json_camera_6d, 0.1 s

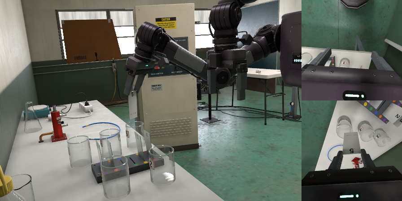R -67 -37 887, -32 88 36, -51 16 -85, 49. L 215 -23 705, 7 97 21, 41 17 -90, 110. Camera 375, -7 -97 -21
{"right": {"position": [-0.067, -0.037, 0.887], "rotation": [0.802, 0.449, -0.394, -0.506, 0.161, -0.847], "gripper": 0.049}, "left": {"position": [0.215, -0.023, 0.705], "rotation": [0.911, -0.149, 0.385, 0.407, 0.167, -0.898], "gripper": 0.110}}

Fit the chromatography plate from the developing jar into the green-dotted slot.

{"right": {"position": [-0.071, -0.034, 0.847], "rotation": [0.913, 0.383, -0.142, -0.218, 0.164, -0.962], "gripper": 0.045}, "left": {"position": [0.214, -0.022, 0.704], "rotation": [0.911, -0.149, 0.385, 0.407, 0.168, -0.898], "gripper": 0.110}}
